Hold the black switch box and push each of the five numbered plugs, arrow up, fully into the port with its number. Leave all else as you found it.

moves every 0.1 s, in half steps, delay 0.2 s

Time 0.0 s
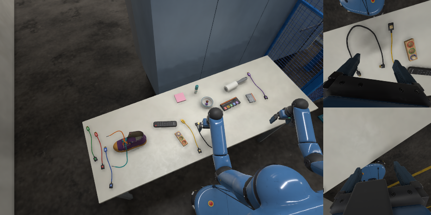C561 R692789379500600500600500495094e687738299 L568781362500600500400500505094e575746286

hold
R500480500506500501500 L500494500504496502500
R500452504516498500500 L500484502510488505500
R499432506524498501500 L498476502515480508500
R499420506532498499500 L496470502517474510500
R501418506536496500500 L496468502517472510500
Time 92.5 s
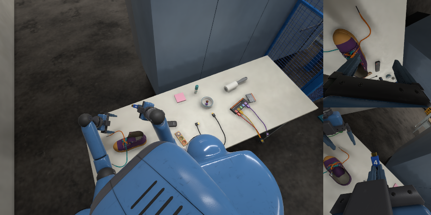C561 R463730381451564560528447580006e514765318 L416770372540587529514463592094e422751288

B500495495
B499485485
B499473475
B498463466
R515502508 B497455459
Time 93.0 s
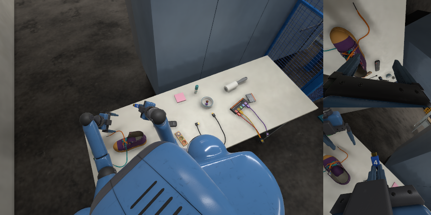C561 R466730382453564561530447579006e518765319 L420770374541587528516463592094e425751291

B497450453
B497447450
B496446449
B495447450
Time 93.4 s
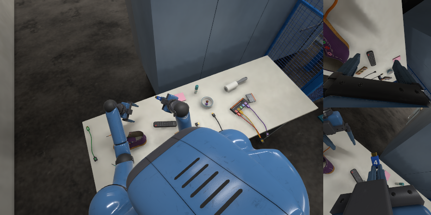C561 R502731395460564566540447575006e544765326 L455770393544587523527463589094e448751308

B496451452
B497456458
B498463465
B499472474
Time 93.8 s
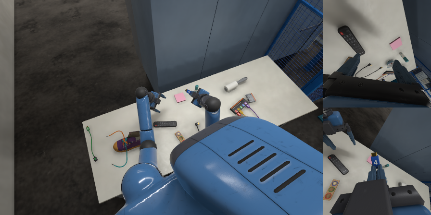C561 R546731403471564571551447568006e576765328 L499770408546587516541463584094e479751326

B499484484
B500493493
B503492491
B507482481
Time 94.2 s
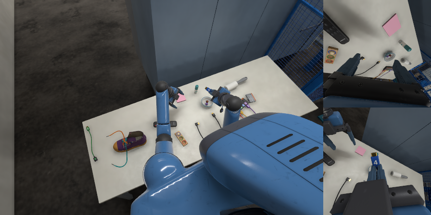C561 R571731405476564573556448564006e594765328 L525770414547588512548464580094e497751333

B511468470
B514457459
B516448450
B518443445
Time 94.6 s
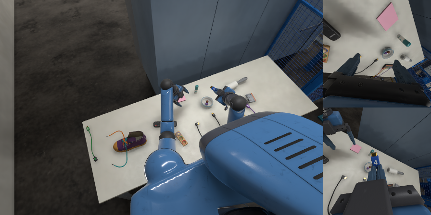C561 R582730406482564575559446560006e605765329 L537770418549587510551462577094e508751340

B518442444
B517444445
L494496495500500500500 B516449449
B514456456
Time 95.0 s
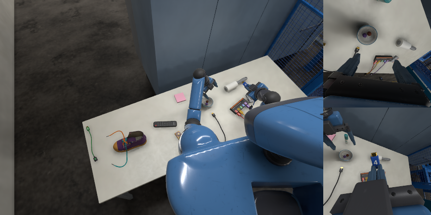C561 R632731413493564577569447550006e638765332 L589770431549587501564464568094e545751358

B511465465
B508477477
L490498497 B504490489
hold
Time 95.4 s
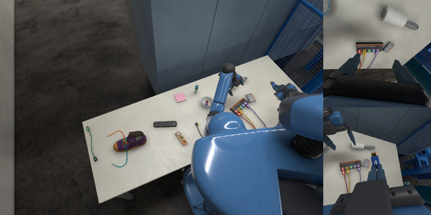C561 R673731409504564577576448539006e668765328 L633770434548588494573464558094e580750369

hold
hold
hold
hold
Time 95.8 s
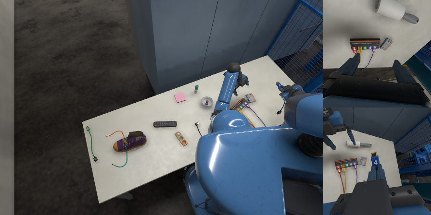C561 R674730408506564577576447538006e668765328 L634770434548587493574464557094e581751369

hold
hold
hold
hold
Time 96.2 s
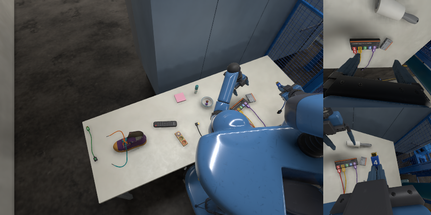C561 R675731409505564577576447538006e668765328 L635770434548587493574464557094e581751369

hold
hold
R504500500502500500500 L504498496500500500460
R502498502514500499500 L514486483505500494460
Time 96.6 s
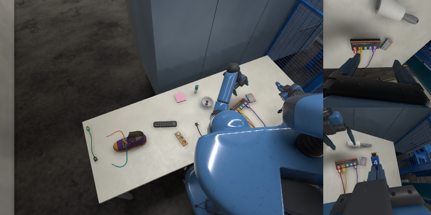C561 R674730409506564577576447538006e668765328 L634770434548587493574464557094e580751369

R500496502528500499500 L526470466507498487460
R498492500536500498500 L538454448500496478500
R500490498539498496500 L545444432489496473500
R500492500539498496500 L547446431479496474467
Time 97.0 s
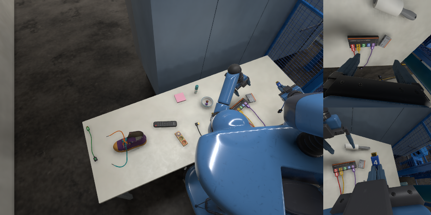C561 R674730410506555583575443533006e668767321 L637767431552585496571459556094e581753366

R502494502538500498500 L547448437474496475500
R502498502538500498500 L545450438470498479500
R502502498537496496500 L543452438468498483500
R505526486527488493500 L549462437467498487500
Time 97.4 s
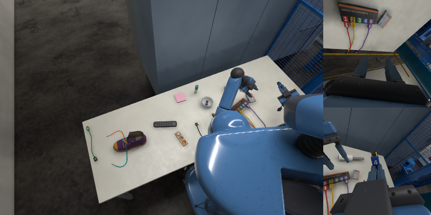C561 R674729410506529595574434515006e666771301 L648755416568572489560453565047e581756361

R511550475511482489500 L557476436469498493500
R513558473493480491500 L555504451478500500500
R508554477477480494500 L547526473485496505500
R504546482468484497500 L525522491470478513500
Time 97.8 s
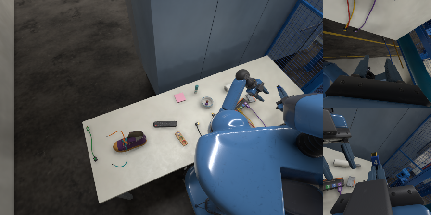C561 R675735407499511599569428509006e664771282 L658747402575561474555465576047e584756359

R503538486464486498500 L506508499448460521500
R501534488464486500500 L498500502433446525500
R501532486464486502500 L498498502424436530500
R504534482463488504500 L500498500420434532500
